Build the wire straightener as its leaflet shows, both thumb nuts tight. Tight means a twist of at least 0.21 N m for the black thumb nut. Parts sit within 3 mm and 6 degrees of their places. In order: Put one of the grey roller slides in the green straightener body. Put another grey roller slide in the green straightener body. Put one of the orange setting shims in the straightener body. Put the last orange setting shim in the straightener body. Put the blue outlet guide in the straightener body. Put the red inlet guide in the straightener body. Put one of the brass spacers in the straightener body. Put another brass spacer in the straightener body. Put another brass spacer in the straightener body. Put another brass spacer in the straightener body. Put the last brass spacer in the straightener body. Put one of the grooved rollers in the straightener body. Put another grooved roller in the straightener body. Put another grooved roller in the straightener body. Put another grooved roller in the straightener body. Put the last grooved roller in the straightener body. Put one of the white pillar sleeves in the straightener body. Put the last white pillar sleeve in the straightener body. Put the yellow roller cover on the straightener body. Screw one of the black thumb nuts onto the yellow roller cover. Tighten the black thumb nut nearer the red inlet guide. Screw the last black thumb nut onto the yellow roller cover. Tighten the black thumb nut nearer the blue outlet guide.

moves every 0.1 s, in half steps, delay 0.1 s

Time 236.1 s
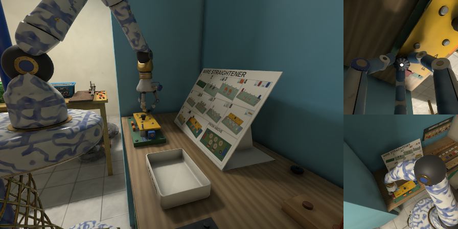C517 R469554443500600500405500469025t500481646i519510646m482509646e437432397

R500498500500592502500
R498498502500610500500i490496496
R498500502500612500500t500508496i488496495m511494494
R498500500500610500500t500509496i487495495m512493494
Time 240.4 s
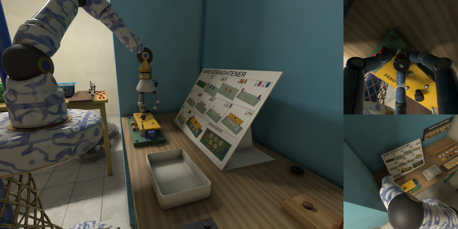C517 R469554443500600500573500431036t500474647i522513647m478513647e414436419

R500500500500390500500
R500500500500390500500
R502498500500390500500
R500498500500388500500
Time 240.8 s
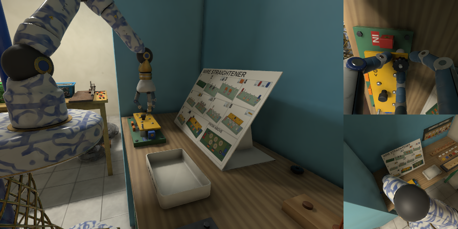C517 R469554443500600500600500510036t500474647i523513647m478513647e420433414

R500500500500390500500
R500500500500390500500
R500500498500390500500
R500498498500390500500e517496482
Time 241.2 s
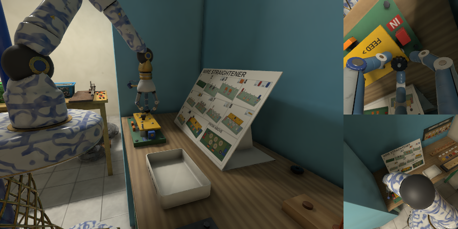C517 R469554443500600500558500581036t500474647i523513647m478513647e425432409

R500498500500388498500
R500500500500388498500
R500500498498390500500
R500500500498390500500
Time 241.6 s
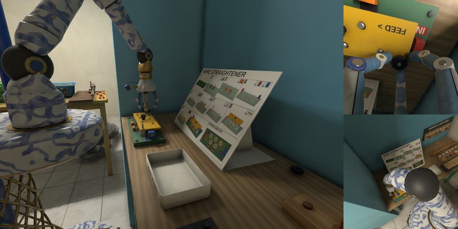C517 R469554443500600500477500597036t500474647i523513647m478513647e429431405

R500500500500390500500
R500498500500390500500
R500498500500390500500
R500500500500388500500t500503500i498499500m502498500e517502484
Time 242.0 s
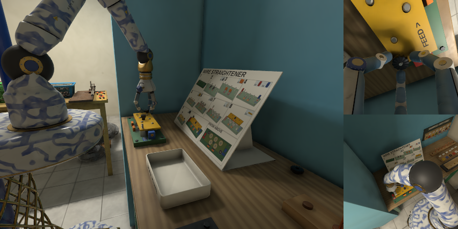C517 R469554443500600500412500547036t500474647i523513647m478513647e434431400

R500500498500388500500t500505500i496498500m504497500
R500500500500396498500t500506500i496498500m504497500
R500500500500436498500t500505500i496498500m505498500
R500500500500480500500t500506500i500499500m505498500
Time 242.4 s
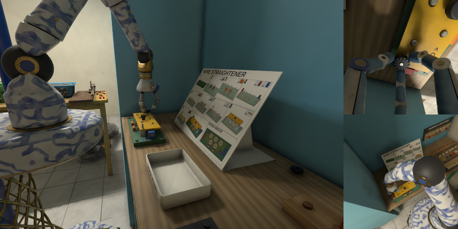C517 R469554443500600500404500470028t500479647i520512647m481511647e438432397

Rt500500499m505498500
Rt500504498i495496498m504498498
Rt500508496i489493495m508495495
Rt500510496i488493494m509494494
R500500500500508500500i489494495
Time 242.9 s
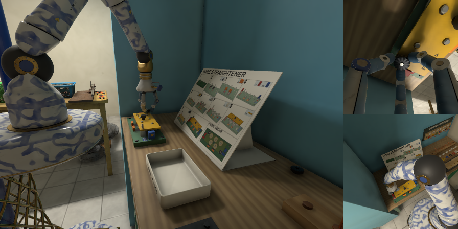C517 R469554443500600500406500467025t500481647i519511647m483510646e438432397

R500498500500546500500m509495496
R502498500500588500500
R500498500500606500500i489494495m509494495
R500498500502610500500t500510496i487493495m511492495
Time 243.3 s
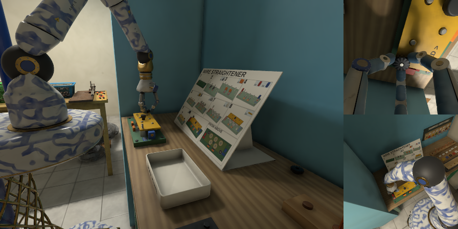C517 R469554443500600500401500512024t500481647i519511647m484510646e435431400

R500498500502612500500t500511495i486493493m512492493
R500498500500612502500t500512495i485493493m512491494e476500525
R498500502500610502500
R498500502500612500500i485493493
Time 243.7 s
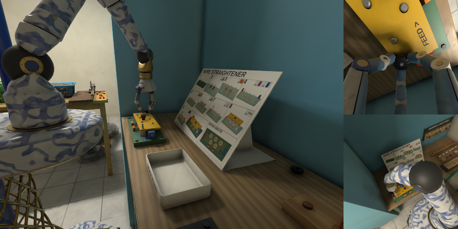C517 R469554443500600500444500583024t500481647i519510646m484509646e430431404

R498498502500612500500
R497500504502610500500
R499500504502610500500
R499498504500610502500
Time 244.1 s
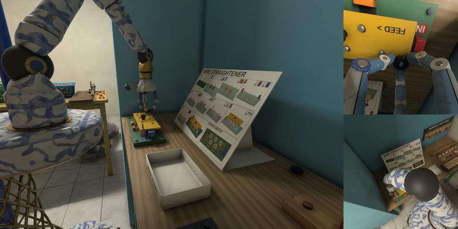C517 R469554443500600500526500597024t500480647i518510646m483508646e426432408

R499500504500612502500e474506526
R499500504502612500500i488494494m514494493
R499500504502610500500
R499500504500610500500
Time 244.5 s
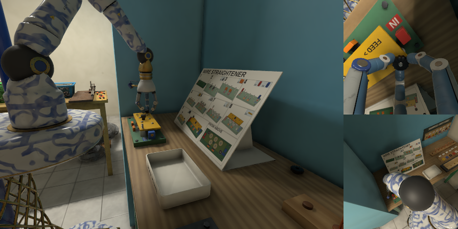C517 R469554443499600500590501544024t500480647i517511646m482508647e421433413

R499500504500610500500
R499500504500612500500
R501500504500612500500e471514530
R501500504500612500500
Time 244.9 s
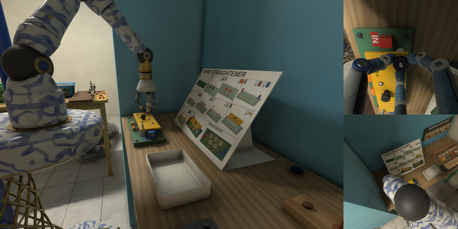C517 R469554443499600500592501461024t500481647i517511646m482509647e415436419

R502500502500610500500
R502500502500610500500
R502500502500610500500i489491494m515491492e469520532
R502500500500610500500
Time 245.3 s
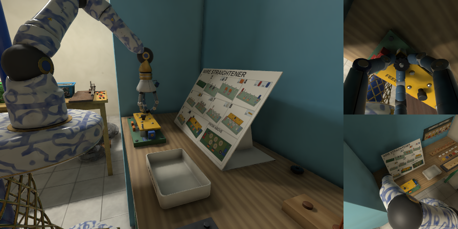C517 R469554443499600500531500405024t500482646i518512646m482510647e409440425

R500502500500612500500
R500502500500604500500t500508496i490493495m511493494
R500500500500564500500t500503499i496498499m503497499
Rt500499500i499501500m499500501
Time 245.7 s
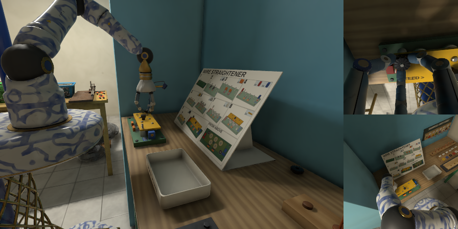C517 R469554443500600500456500410024t500482646i519512647m484511646e405444430

Rt500499500i500501500m498500501
R500500500498500500500t500498500i501501500m497501500
Ri501501499
Rt500494499i503503499m496502499
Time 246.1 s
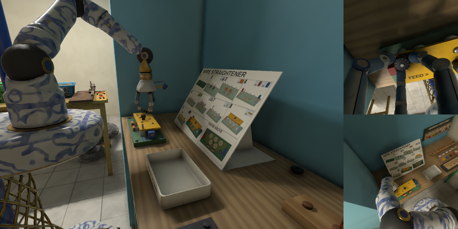C517 R469554443500600500452500412029t500480647i521513647m481512647e404444430

Rt500495500i504502500
Ri503501500
Ri500499500m499500500
R500500500500492500500i499498500
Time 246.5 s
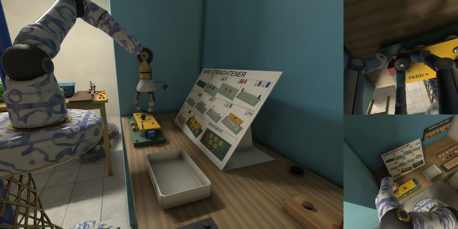C517 R469554443500600500452500412037t500475647i524515646m478513646e404444430

R500500500500452500500
R500500498500410500500
R502498498500392500500e524478473
R502498500500390500500
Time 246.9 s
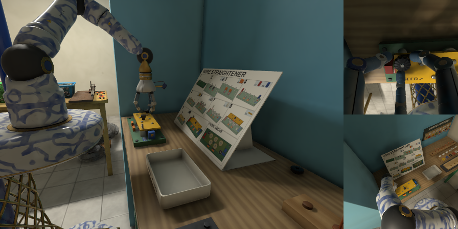C517 R469555443500600500496500400036t500474647i523513646m478513646e408440426

R500500500500390500500
R500500500502388500500
R500498500502388500500
R500498500500390498500e520486477
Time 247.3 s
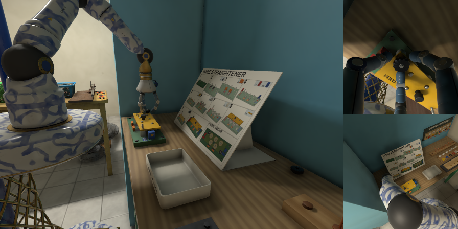C517 R469555443500600500573500432036t500474647i523513646m478513646e415436420

R500498500500390498500
R500498500500390500500
R502500498500390500500
R500500498500390500500
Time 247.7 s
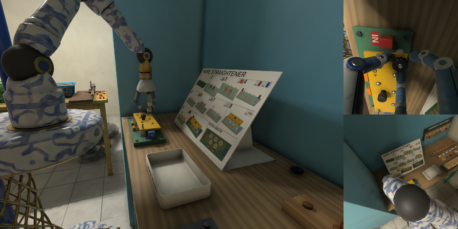C517 R469554443500600500599500510036t500474647i523513646m478513646e420433414

R500498500500390500500
R500498500500390500500
R500500500498390500500e517496484
R500500500498388498500
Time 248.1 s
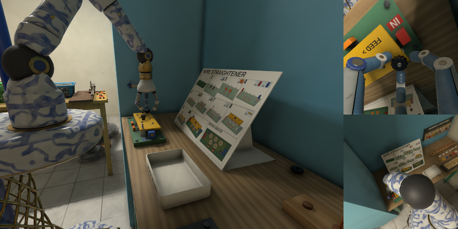C517 R469554443500600500558500581036t500474647i523513646m478513646e425432410

R500500500500388500500
R500498498500390500500
R502498500500390500500
R500500500500390500500
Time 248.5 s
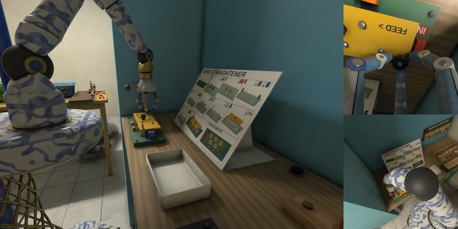C517 R469554443500600500477500597036t500474647i523513646m478513646e430431405

R500500500500390500500
R500500500500388500500e517500484
R500500498498388498500
R500500498500390498500t500503500i498499500m502499500
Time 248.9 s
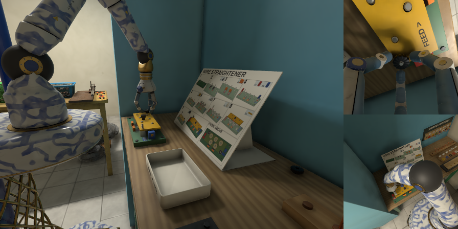C517 R469554443499600500417499555036t500474647i523513646m478513646e433431402

R500500500500390500500t500505500i496498500m504498500
R500500500500398500500t500505500i496498500m504498500
R500500500500436500500t500505500i496498500m504498500
R500500500500478500500t500505500i500499500m504498500
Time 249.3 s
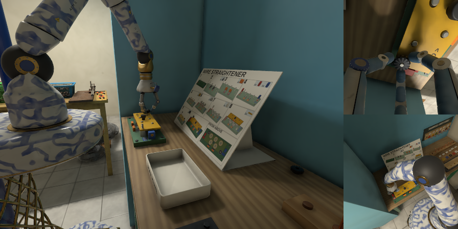C517 R469555443500600500404500470029t500479647i520512647m481511646e438432397

Rt500501499i499499499m501499499
Rt500505498i493495497m506497498
Rt500508496i487492494m510494495
Ri489493495m509495496
R500498500500508500500
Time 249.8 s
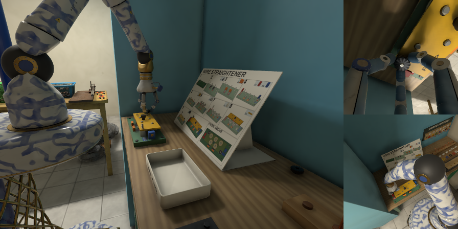C517 R469555443500600500406500467025t500481646i519511646m482510646e438432397

R500498500500548498500t500507497m509496496
R498498500500590498500
R498496500502610500500i488495495m509495496
R500498500502612500500t500509496i487495494m510495495e474496522
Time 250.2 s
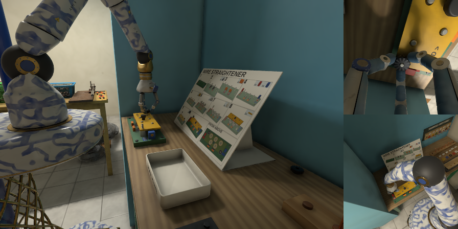C517 R469555443501600500401501512025t500481647i520510646m483510646e435431399

R498498500502610500500t500511495i485494493m511494494
R498498502502612502500m512494494
R498498502502612502500
R497498504500610500500
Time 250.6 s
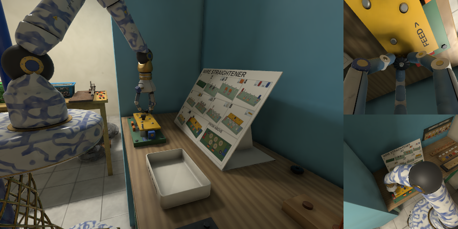C517 R469555443500600500445500583025t500481647i519510646m483509646e430431404

R497498504500610500500m512495494
R499498504502612502500e474504522
R499498504502612502500
R497498504502610500500
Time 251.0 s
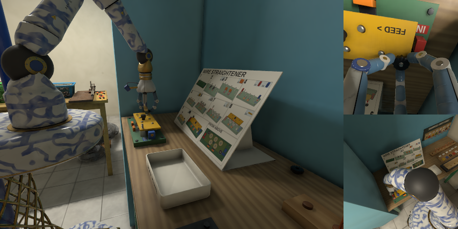C517 R469555442500600500526500596025t500480647i519510646m482509646e425432409

R499498504502610500500
R499498504502612500500
R499498506502612500500
R499498504502610500500i488494495m514496494e473508528
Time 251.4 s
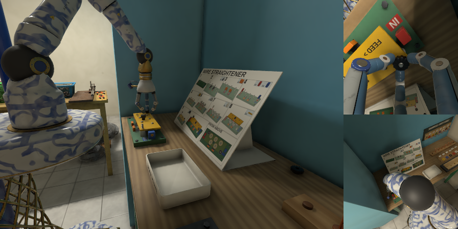C517 R469555442500600500585500553025t500480647i518511646m482509646e422433412

R501498504502610500500
R501498504500612500500
R501498504500612500500
R501498504502610500500
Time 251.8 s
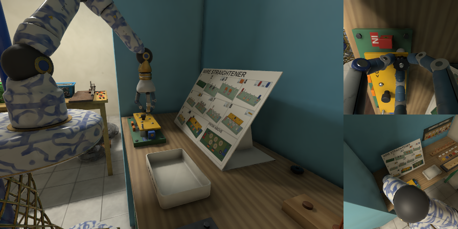C517 R469555443500600500592500461025t500481646i518511646m481510646e415436419

R502498502502610500500
R502500502500612500500i488492493m515495493e469520532
R502500502500612500500
R502500500500610500500
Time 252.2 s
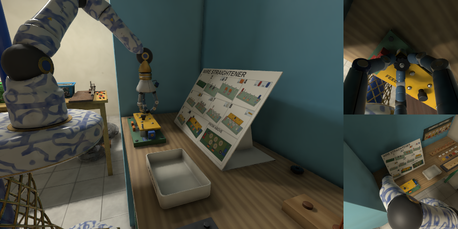C517 R469555443500600500541500409025t500482646i518512647m482511646e410438424

R502500498500610500500
R500498500500604500500t500507497i489494495m510495496e471526528
R500498500500564500500t500502499i496498499m503498499
R500500498500522500500t500499500i500501500m499500500
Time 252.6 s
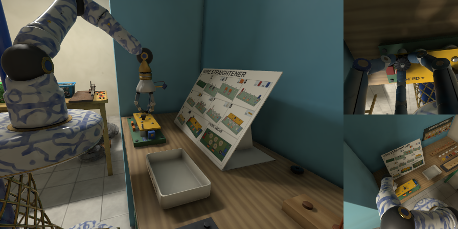C517 R469555443500600500455500411025t500482646i520511647m483511646e404444430

Rt500499500i500501500m498501500
Rt500499500i501501500m498501500
Rt500498500i502502500m498501500
Rt500497500i503502500m497502500
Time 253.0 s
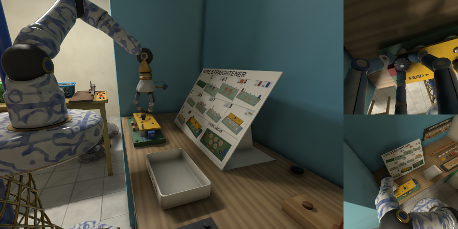C517 R469555443500600500452500413030t500479647i522512647m481512646e404444431

Ri503503500m499501500
hold
Ri502502500
R500498500500492500500
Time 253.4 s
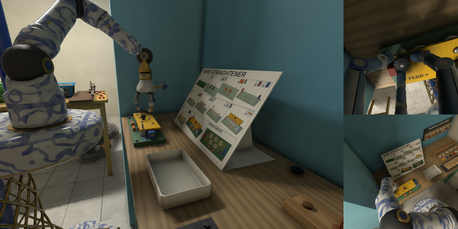C517 R469555443500600500452500412035t500477647i524515647m479513646e404444431

R500498500500452500500
R500500500500412500500t500498500i499499500
R502500500500394498500i498498500m499500500
R500498500500390498500t500498500
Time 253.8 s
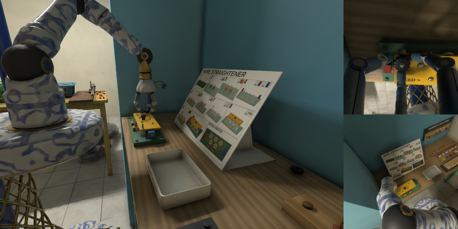C517 R469555443501600500506500400035t500476647i524514647m479513646e408440426

R500498500500390500500e524480475
R500498500500390500500t500499500m499500500
R500500500500390500500
R500498498498390500500
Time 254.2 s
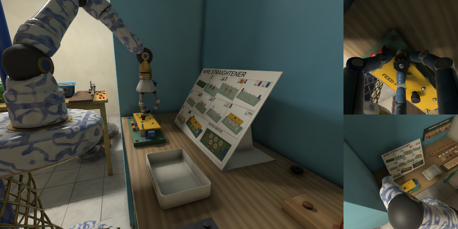C517 R469555443500600500579500438036t500474647i523513647m478513646e414436420

R502498500498390500500
R502498500500390500500
R500500498500392500500
R500500500500392500500e518492478
